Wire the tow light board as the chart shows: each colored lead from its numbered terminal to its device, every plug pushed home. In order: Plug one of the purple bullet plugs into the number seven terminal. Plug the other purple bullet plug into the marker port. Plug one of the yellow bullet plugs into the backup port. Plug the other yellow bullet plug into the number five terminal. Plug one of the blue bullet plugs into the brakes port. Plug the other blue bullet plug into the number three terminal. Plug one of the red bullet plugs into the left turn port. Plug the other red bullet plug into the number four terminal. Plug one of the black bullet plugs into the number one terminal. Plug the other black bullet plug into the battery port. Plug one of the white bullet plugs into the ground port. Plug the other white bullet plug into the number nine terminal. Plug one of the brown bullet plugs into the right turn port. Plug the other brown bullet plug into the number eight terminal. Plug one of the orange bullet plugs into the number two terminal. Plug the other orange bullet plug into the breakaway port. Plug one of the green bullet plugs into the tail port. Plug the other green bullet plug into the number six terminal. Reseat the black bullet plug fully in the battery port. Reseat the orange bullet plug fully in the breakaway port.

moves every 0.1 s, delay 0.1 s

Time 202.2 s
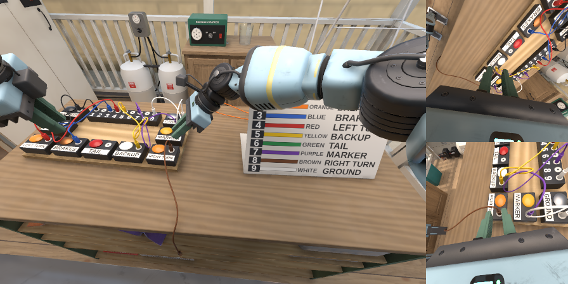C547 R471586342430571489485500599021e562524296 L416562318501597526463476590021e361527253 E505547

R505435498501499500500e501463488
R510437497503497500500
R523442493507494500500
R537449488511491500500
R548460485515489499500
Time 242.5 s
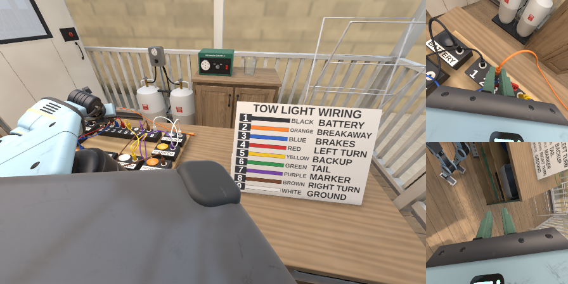C539 R613564189483582555521449583021e574540104 L378601416478571567595499532011e385566303 E563539

hold
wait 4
L496510502497499500500
L493511503
L494510503
L496510501498499501500
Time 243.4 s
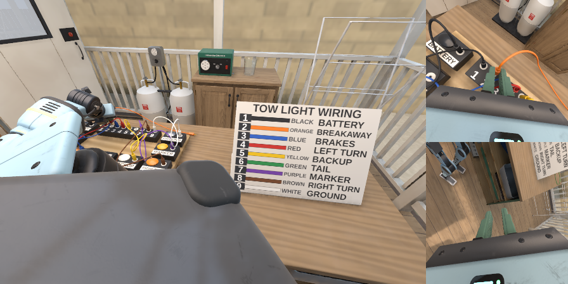C539 R613564189483582555521449583021e574540104 L377602417478572566595499532011e385566304 E563539

L497511500
L497513500
L497514501
L497515500e500498502
L497516500e499493503
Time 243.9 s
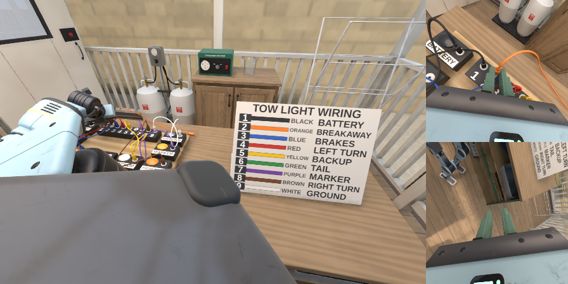C539 R613564189483582555521449583021e574540104 L377603417478572566595500532011e385566304 E563539

L496517500e500494503
L496517500e500496502
hold
L496516500496499501500
hold
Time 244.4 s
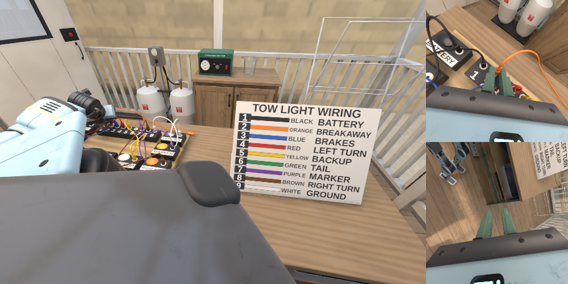C539 R613564189483582555521449583021e574540104 L377603417478571567595499532011e384563304 E563539

hold
L496513500
L496510500
L496508501
L496507501
L497507500
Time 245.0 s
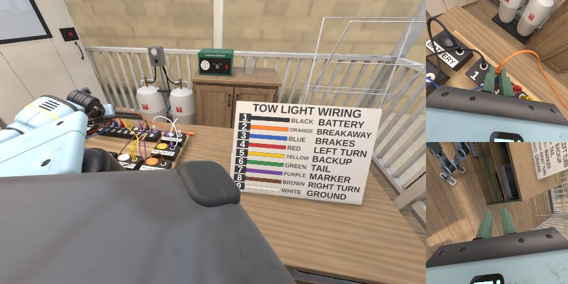C539 R613564189483582555521449583021e574540104 L377602417478572566595500532011e384561304 E563539

hold
hold
L497508499
L496508497
L496509497
L496511498
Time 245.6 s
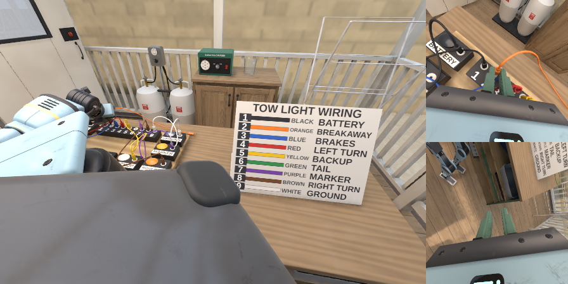C539 R613564189483582555521449583021e574540104 L377602416478572566595500532011e384561303 E563539

L496512498
L496514498
L496515498
L495516498
hold
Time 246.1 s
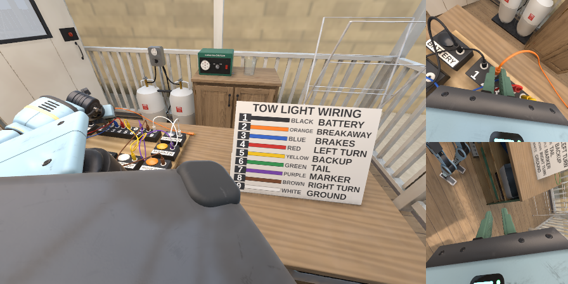C539 R613564189483582555521449583021e574540104 L377603416478571567595499531011e383561303 E563539

hold
hold
L495512498
L495509498e501502502
L495508499
L495507499
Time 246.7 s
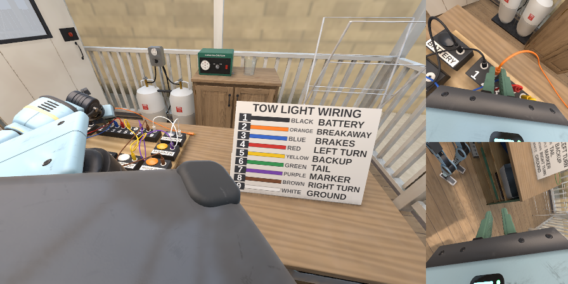C539 R613564189483582555521449583021e574540104 L377602416478572566595499531011e383562303 E563539

L496506498
hold
L496508499
hold
hold
L494500501
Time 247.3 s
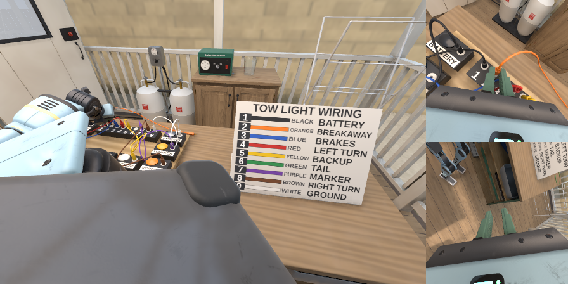C539 R613564189483582555521449583021e574540104 L377602416478572566595500532011e384561303 E563539

L492494504
L494491510
L497492512
L498501512e505503511
L498509510
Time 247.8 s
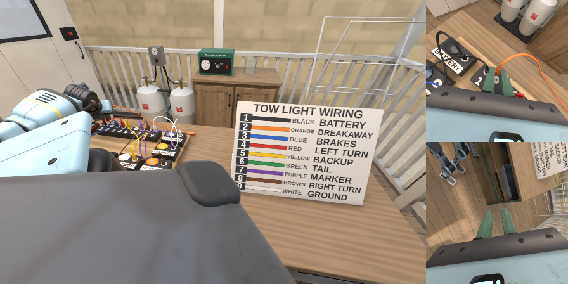C539 R613564189483582555521449583021e575540103 L374599419477573564595501532011e385558307 E563539

L499514506
L500513501
L502508495501500500500
L504503489
L505501487e496504488
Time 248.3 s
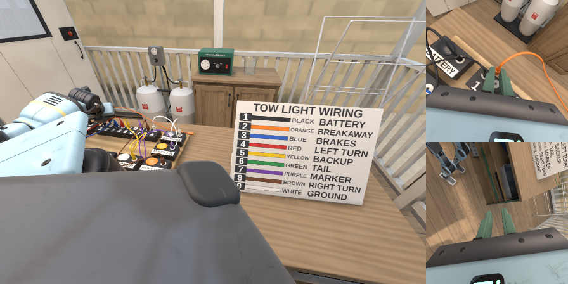C539 R613563189483582555521449583021e574540103 L373604421477573564595501533011e386560308 E563539

L503501487
L501500490
L500500494
hold
hold
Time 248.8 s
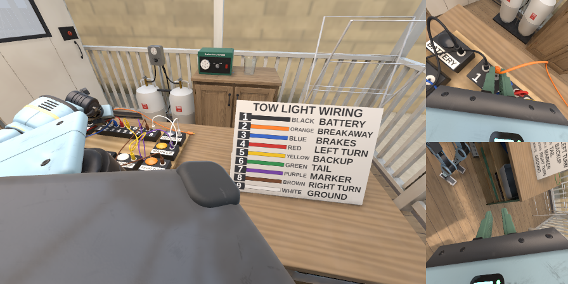C539 R612563189483582555521449583021e574540103 L375604416477572566595500532011e384561303 E563539

L500492499496499499500
L501483500493497497500
L502477500487493494500e505479522
L502479498480489491500e511477532
L503486498477488489500e517479541
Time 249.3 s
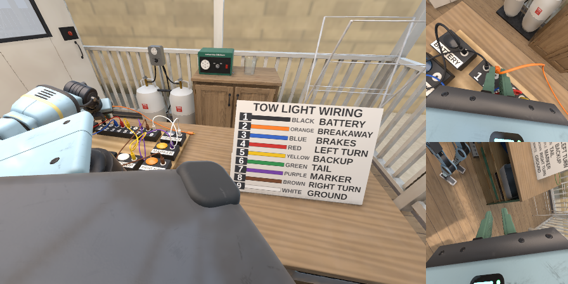C539 R613563189483582555521449583021e574540103 L375598417478579557593499537011e385556309 E563539

L503495498477488489500
L502502498482490491500
L501505499488494495500
L500504500495497498500
hold
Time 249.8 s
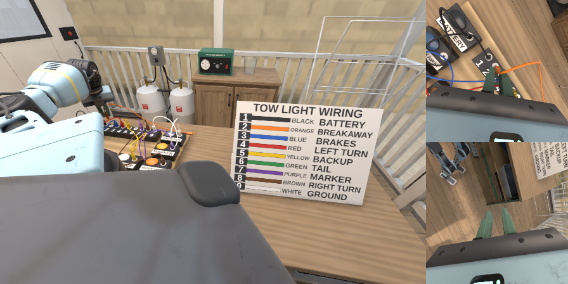C539 R613563189483582555521449583021e574540103 L376596415486596522584500554011e394548327 E563539

hold
L500500500500500500500
hold
hold
L499504500
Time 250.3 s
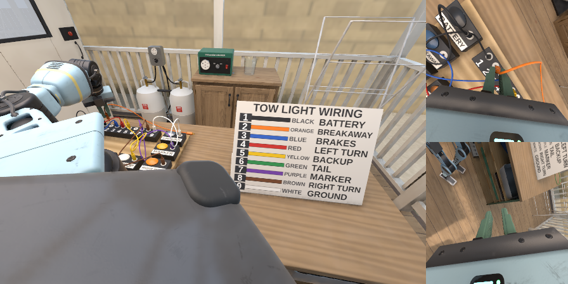C539 R613563189483582555521449583021e574540103 L377596416486597521583500555011e395548328 E563539

L498509500
L498513500
L499514500
L500510500
L500506500
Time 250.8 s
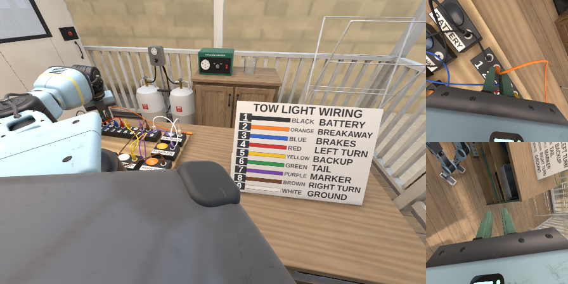C539 R613563189483582555521449583021e574540103 L376602416486597521583500555011e395550328 E563539

L500505500
L500505500
L501506500
L500508500
hold
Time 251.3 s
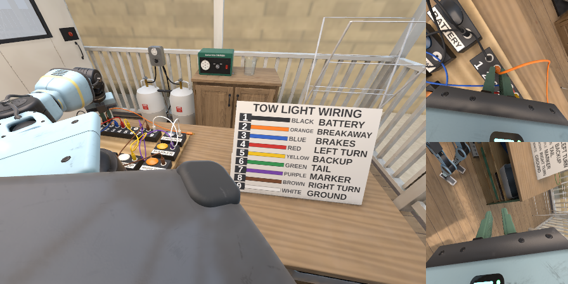C539 R613564189483582555521449583021e574540104 L376603416485596522583500555011e395550328 E563539

hold
L500505500
L500502500
L500500500
L500497500e501502501
hold
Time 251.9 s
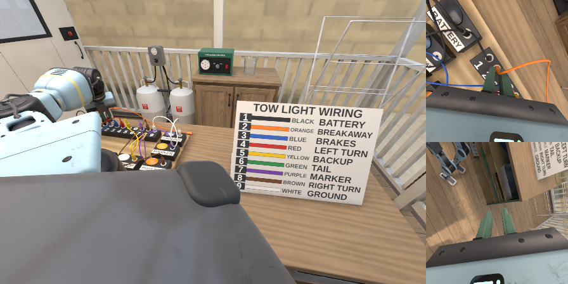C539 R613563189483582555521449583021e574540103 L376603415486597521583500555011e395550328 E563539

hold
hold
L501499500499500499500
L502498499
L501500499499500499500
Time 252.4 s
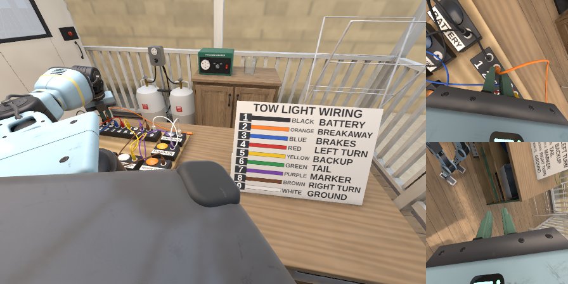C539 R613563189483582555521449583021e574540103 L376602415487597520583500555011e395550328 E563539

L500502500
L500503500
L500504500
L500504500
L500504500
